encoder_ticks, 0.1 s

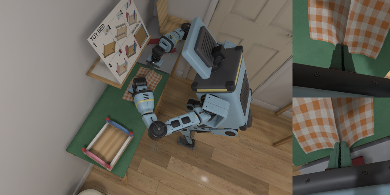R joints 133 16 -92 91 87 -88 -13, 556 -27 834, 16 -1 -99, 99 -3 16, 2. L joints 125 51 -82 104 84 -92 -39, 560 272 833, 16 0 -99, -99 1 -16, 2. Torso joints 261. Base. Camera 288 863 1965, 15 -48 -86, -91 -40 6
3556,2230,1005,3082,3043,1047,1900,2,3469,2634,1118,3230,3004,1001,1610,2,261,0,0,2048

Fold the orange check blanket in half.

3604,2235,1015,3103,3012,1041,1915,1,3515,2641,1127,3246,2978,1013,1617,2,259,0,0,2048
